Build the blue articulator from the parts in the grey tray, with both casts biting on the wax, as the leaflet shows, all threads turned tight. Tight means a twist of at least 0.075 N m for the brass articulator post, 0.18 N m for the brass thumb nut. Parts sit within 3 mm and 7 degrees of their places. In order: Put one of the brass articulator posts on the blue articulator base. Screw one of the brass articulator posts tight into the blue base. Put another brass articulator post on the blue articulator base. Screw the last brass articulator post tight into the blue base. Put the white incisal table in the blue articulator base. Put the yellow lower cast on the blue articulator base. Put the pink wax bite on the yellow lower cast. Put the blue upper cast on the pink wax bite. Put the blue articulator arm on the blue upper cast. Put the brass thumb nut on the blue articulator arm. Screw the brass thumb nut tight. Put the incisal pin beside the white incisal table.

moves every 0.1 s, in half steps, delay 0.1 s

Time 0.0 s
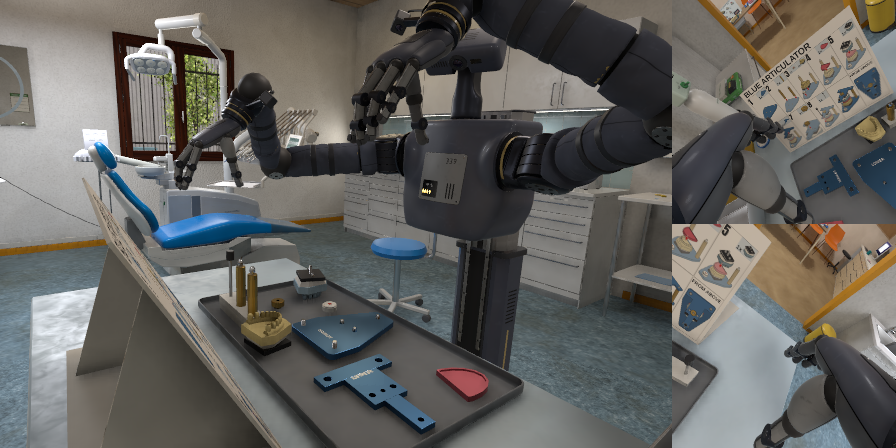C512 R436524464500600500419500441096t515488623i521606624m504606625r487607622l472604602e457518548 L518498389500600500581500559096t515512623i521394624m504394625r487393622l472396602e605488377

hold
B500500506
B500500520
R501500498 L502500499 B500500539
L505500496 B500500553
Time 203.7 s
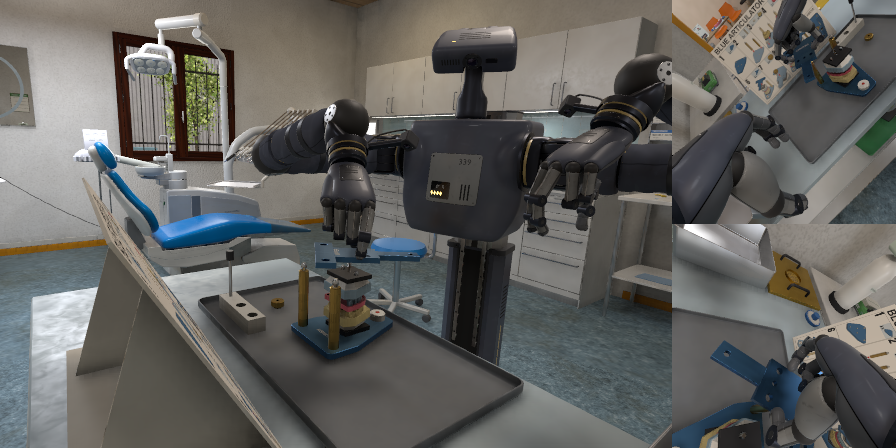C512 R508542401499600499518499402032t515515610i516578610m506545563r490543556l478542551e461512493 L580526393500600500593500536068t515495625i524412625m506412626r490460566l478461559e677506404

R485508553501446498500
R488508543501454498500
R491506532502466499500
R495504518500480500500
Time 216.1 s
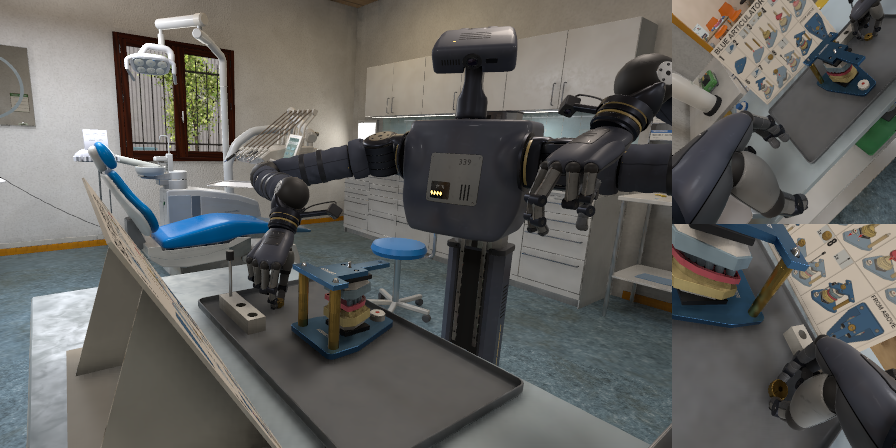C512 R474578441500600500471500404009t515530624i516563625m506544569r490540561l479540555e452528540 L580526393501600500593500536068t515495625i524412625m506412626r490460566l478461559e677506404

R500498500
R500492500m500500497r500501497l500501498
R500482500
R502472499m500500497r500501498l500501498
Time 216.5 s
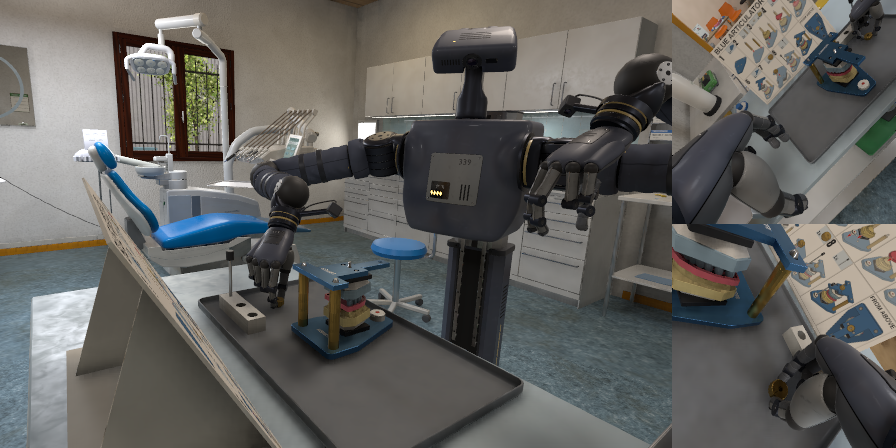C512 R474576441500600500471500404009t515530624i516563625m506544566r490541558l478541553e452528540 L580526393501600500593500536068t515495625i524412625m506412626r490460566l478461559e677506404

R505460496502498499500
R510444493e494474481
R519428486500496500500m500501499r500501499l500501499e493468475
R525416480500492500500
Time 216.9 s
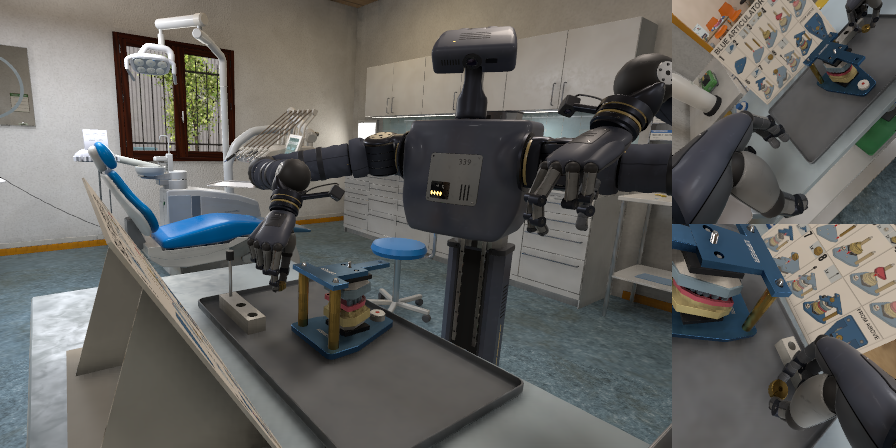C512 R475566439500600500472500404009t515530624i516563625m506544564r490541557l478541552e451524538 L580526393501600500593500536068t515495625i524412625m506412626r490460566l478461559e677506404

R530412476500492500500
R536412473500492500500t503518495r500502499
R542422466500488500500
R552440459500486500500
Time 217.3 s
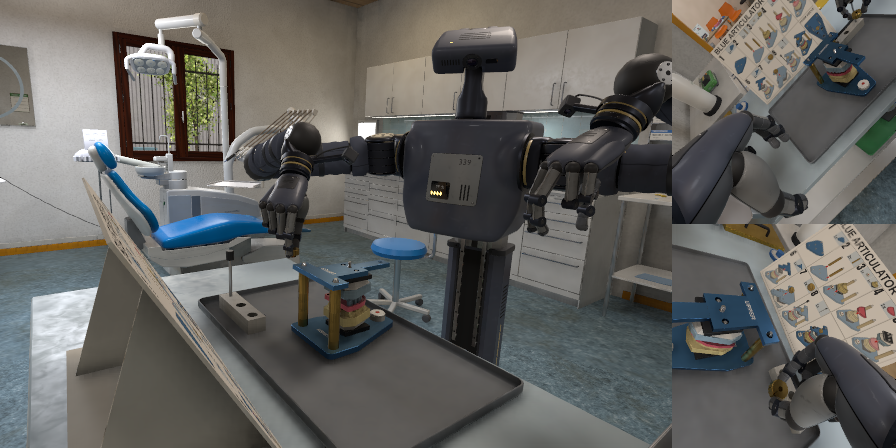C512 R484546433500600500480500402009t515530624i516563625m506545563r490543556l478542551e450516526 L580526393501600500593500536068t515495625i524412625m506412626r490460566l478461559e677506404

R562462450500486500500
R573480443500486500500e515484418
R574492442500486500500
R568498448500486500500
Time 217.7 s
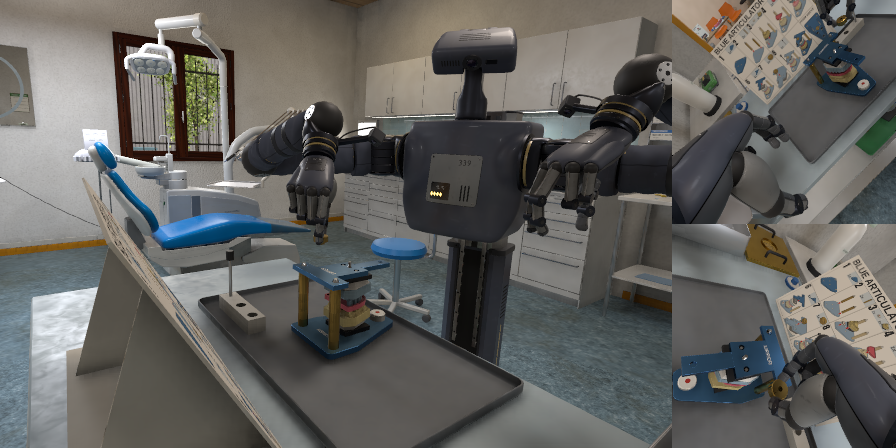C512 R497541423500600500489500401009t515530624i516563625m506545563r490543555l478542551e453513513 L580526393501600500593500536068t515495625i524412625m506412626r490460566l478461559e677507404

R553500461500488500500
R534500475500492500500
R517500487
hold
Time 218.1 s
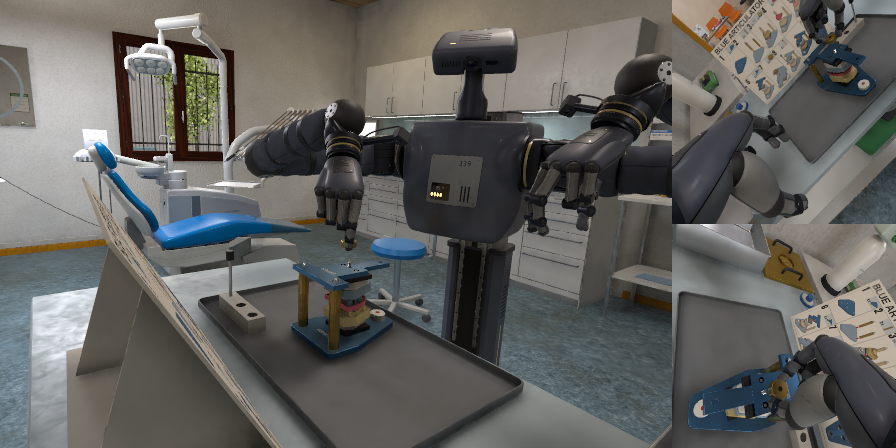C512 R507540415500600501497501400009t515530624i516563625m506545563r490543555l478542551e458513499 L580526393500600500593500536068t515495625i524412625m506412626r490460566l478461559e677507404

R502500499
hold
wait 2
R498502501498498499500
R498506501
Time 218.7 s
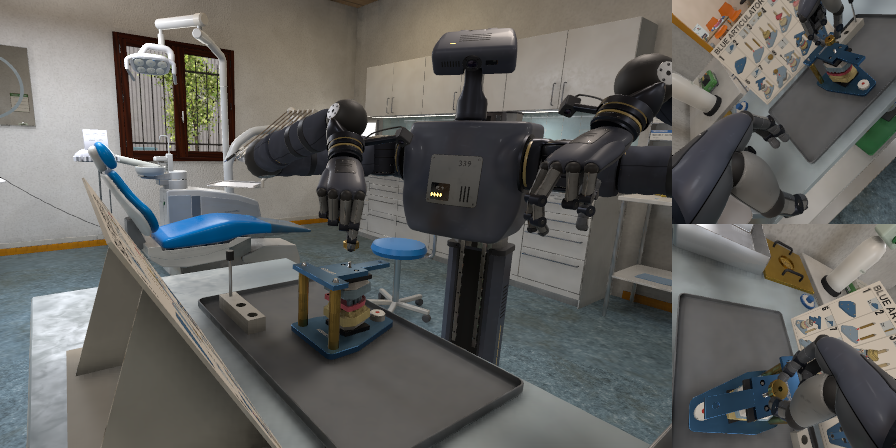C512 R507541415500600500497500400009t515530624i516563625m506545563r490543555l478542551e457513499 L580526393500600500593500536068t515495625i524412625m506412626r490460566l478461559e677507404

R501508502498500501500
R501510502
R500512500
R500510500
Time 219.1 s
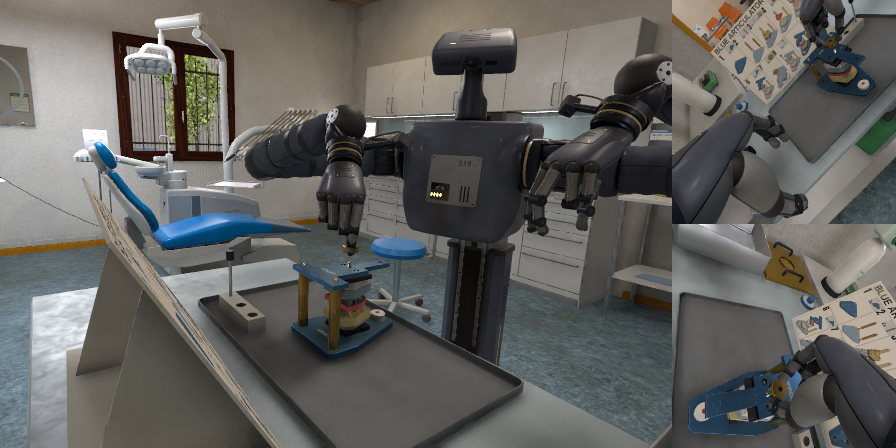C512 R507543415500600499497499400009t515530624i516563625m506545563r490543555l478542551e457514500 L580526393500600500593500536068t515495625i524412625m506412626r490460566l478461559e677507404

R500510500
R501512502
R501512502
R500510500
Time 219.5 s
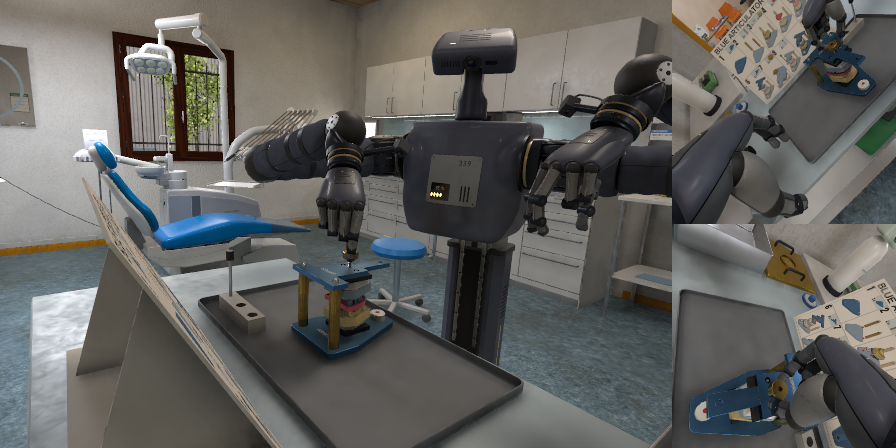C512 R507545415500600499497499400009t515530624i516563625m506545563r490543555l478542551e457516500 L580526393500600500593500536068t515495625i524412625m506412626r490460566l478461559e677507404

R500508500
R500508500
R500506500
Rt504518494i502483494
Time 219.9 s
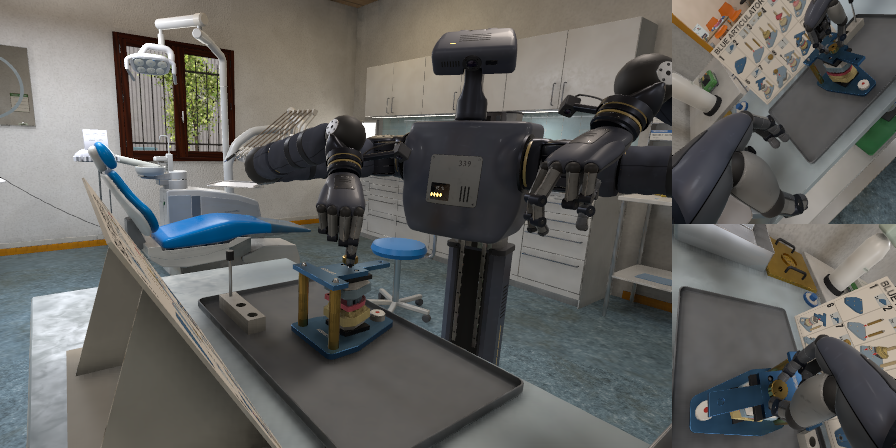C512 R507547415500600499497499400009t515530624i516563625m506545563r490543555l478542551e457517500 L580526393501600500593500536068t515495625i524412625m506412626r490460566l478461559e677507404

hold
hold
Rt501509497i502491497m500500501r500500501l500500501
Rt500496500i501504500m500500502r500499502
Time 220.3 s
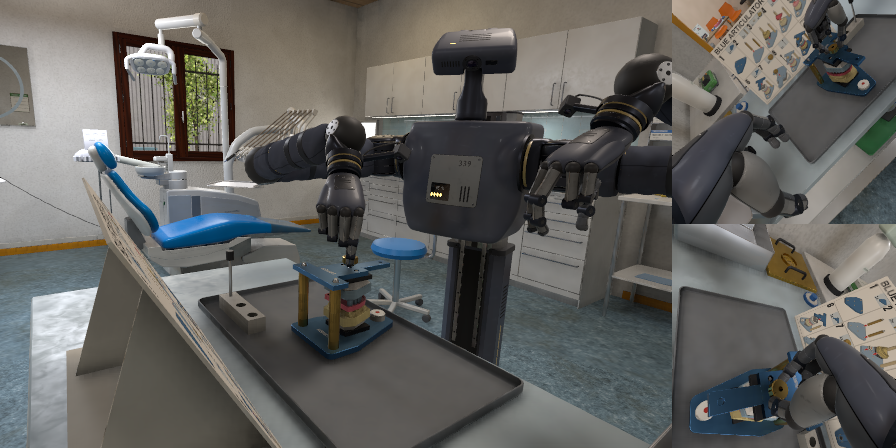C512 R507547415500600499497499400010t515529624i515564625m506545563r490543556l478542551e457517500 L580526393500600500593500536068t515495625i524412625m506412626r490460566l478461559e677507404

Rt498496500i502505500m500500503l500499502
Rt493498500i506503500m500500503r500499502l501499502
Rt487502500i511498500r500500502
Rt486506500i513494500m500500502r500500502l501500502
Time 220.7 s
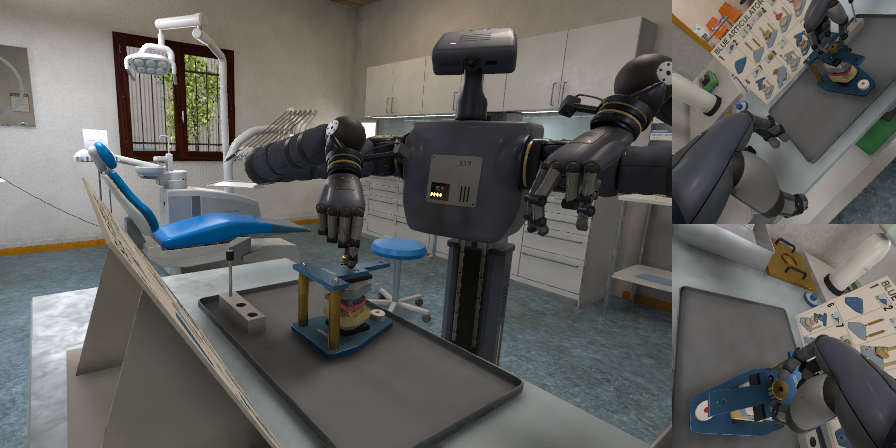C512 R507547415500600499497499400014t508527624i522567625m506544567r490542558l478541553e457517500 L580526393500600500593500536068t515495625i524412625m506412626r490460566l478461559e677507404

Rt491508500i509492500
Rt500510500i501490499m500500502r500500501
Rt509515499i494485497r500500501
Rt513516497i491483494l500500501
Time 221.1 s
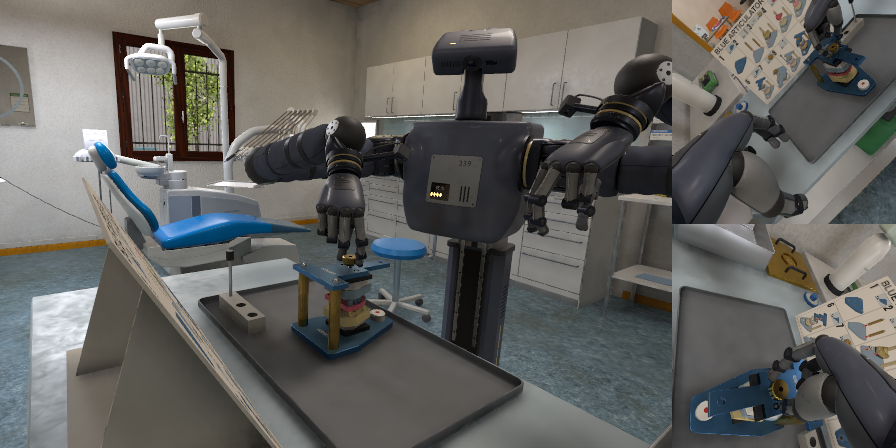C512 R507547415500600499497499400001t501535624i529558625m506544569r490542560l478541555e457517500 L580526393500600500593500536068t515495625i524412625m506412626r490460566l478461559e677507404

Rt516511499i493487495
Rt515510498
Rt515511497i493487494m500500501
Rt515513496r500500501
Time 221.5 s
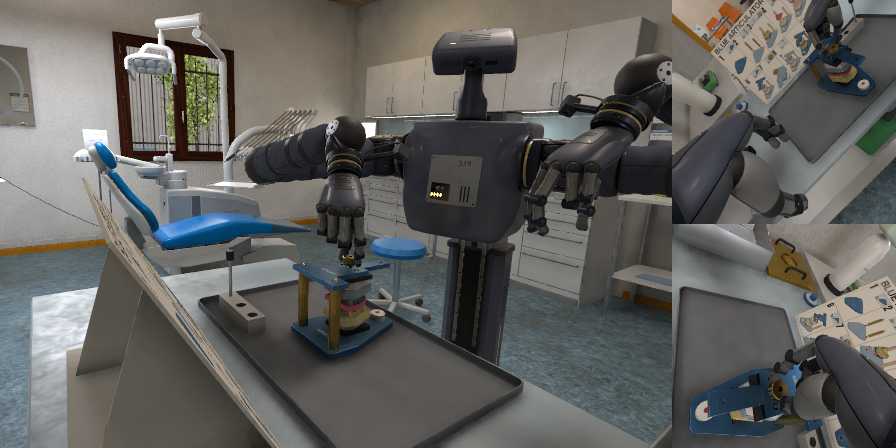C512 R507547415500600499497499400003t504533625i527559626m506544569r490542560l478541555e457517500 L580526393501600500593500536068t515495625i524412625m506412626r490460566l478461559e677507404

Rt515515495i493486493
Rt515517494i495485493
Ri496484493
Ri497483493
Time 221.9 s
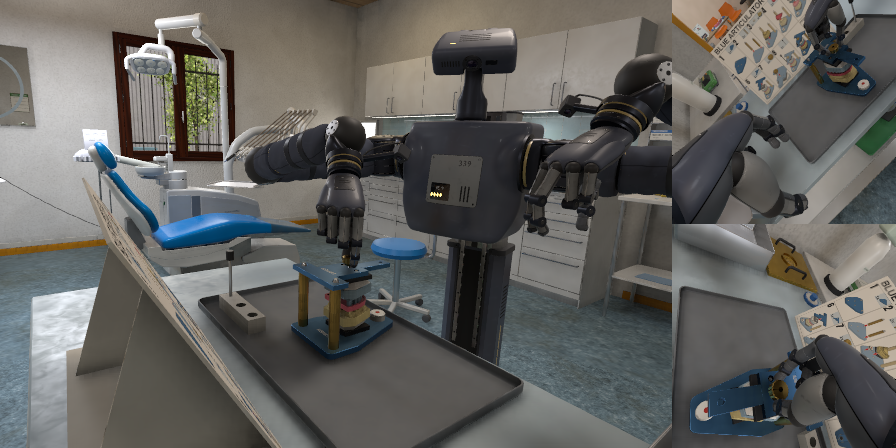C512 R507547415500600499497499400009t510530625i521562626m506544570r490542561l478541556e457517500 L580526393501600500593500536068t515495625i524412625m506412626r490460566l478461559e677507404

Rt511520493i498482494
Rt505500499i497501500
Rt503497499i499504500
Rt500496500i499504500
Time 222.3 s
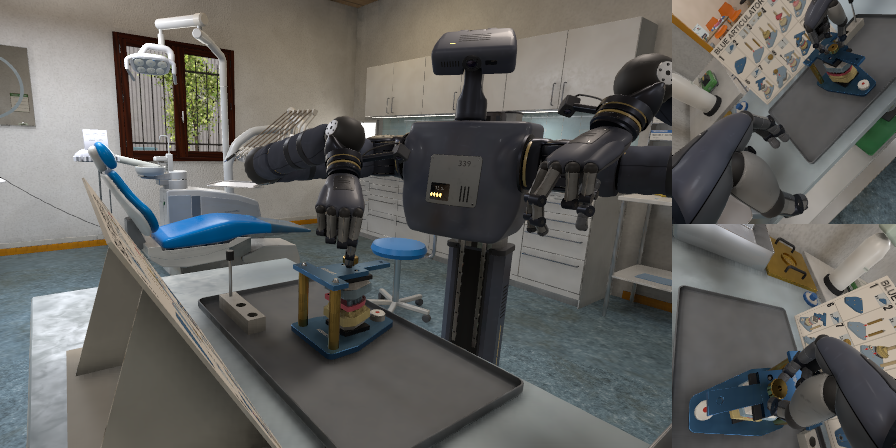C512 R507547415500600499497499400013t516527624i515565626m506545570r490542561l478541556e457517500 L580526393501600500593500536068t515495625i524412625m506412626r490460566l478461559e677507404

Rt496498500i504503500
Rt489501500i510499500
Rt485506500i514495500
Rt486508500i512493500
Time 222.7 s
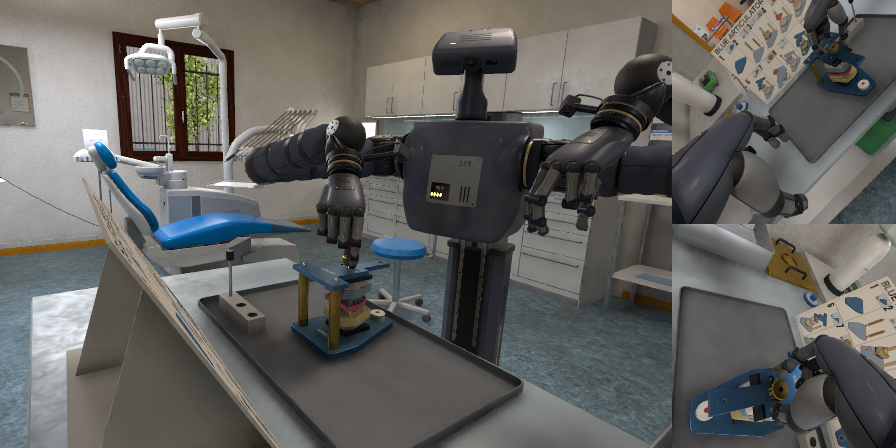C512 R507547415500600499497499400015t509526625i522567626m506545570r490542561l478541556e457517500 L580526393500600500593500536068t515495625i524412625m506412626r490460566l478461559e677507404

Rt495510500i505491499
Rt506513499i497487497
Rt513516497i491483494
Rt516511498i492487495
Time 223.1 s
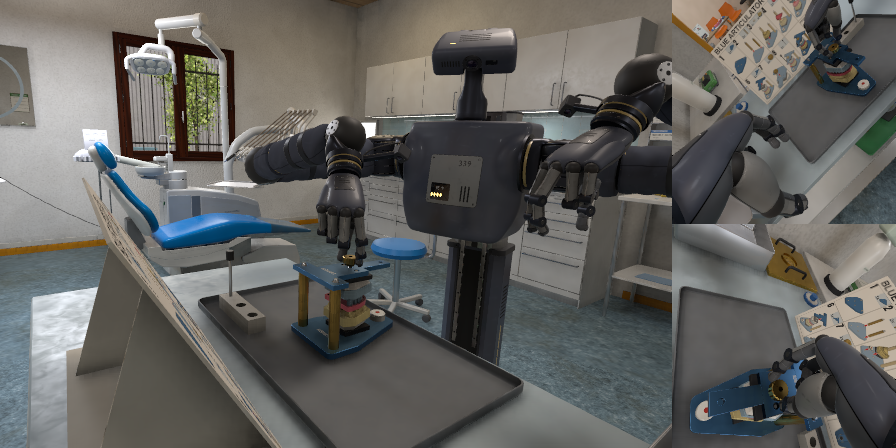C512 R507547415500600499497499400000t502536624i529558625m506545570r490542561l478541556e457517500 L580526393500600500593500536068t515495625i524412625m506412626r490460566l478461559e677507404

hold
hold
Rt513513496i494486494
Rt513515495
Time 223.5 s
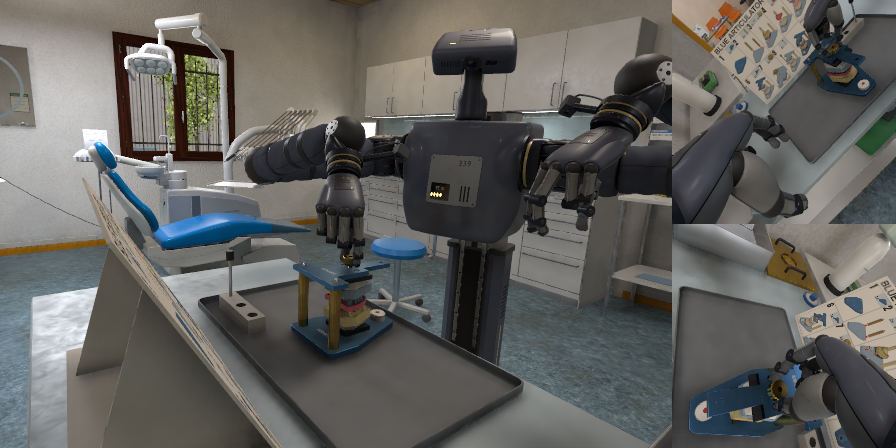C512 R507547415500600499497499400004t506533625i526559626m506545570r490542561l478541556e457517500 L580526393501600500593500536068t515495625i524412625m506412626r490460566l478461559e677507404

Rt513516494i493485493
Rt513518494
Rt511519493i496483493
Rt509520493
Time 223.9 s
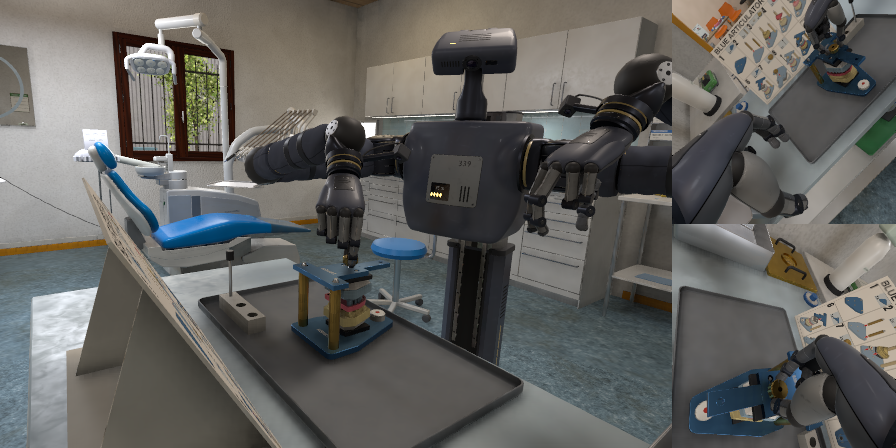C512 R507547415500600499497499400009t514530625i517563625m506545570r490542561l478541556e457517500 L580526393501600500593500536068t515495625i524412625m506412626r490460566l478461559e677507404

Rt502500499i498501500
Rt501497499i499503500
Rt500496499i499505500
Rt498497500i502504500
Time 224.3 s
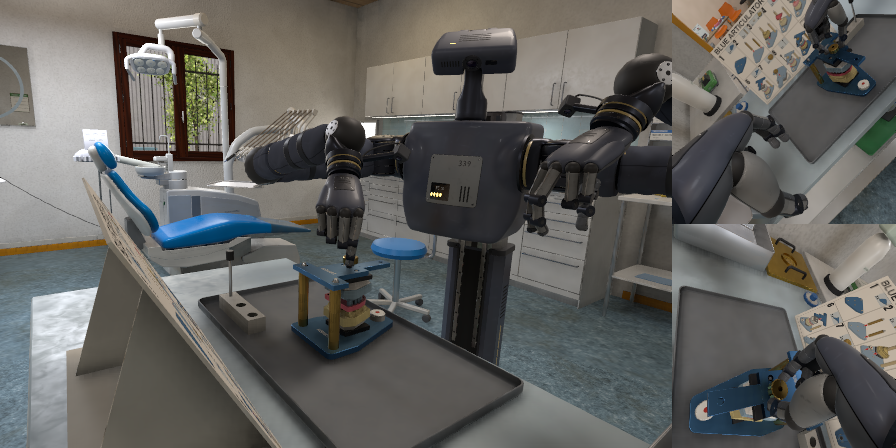C512 R507547415500600499497499400013t516527624i515566625m506545570r490542561l478541556e457517500 L580526393500600500593500536068t515495625i524412625m506412626r490460566l478461559e677507404

Rt492499500i508501500
Rt486504500i513497500
Rt485508500i514493500
Rt491509500i508492499
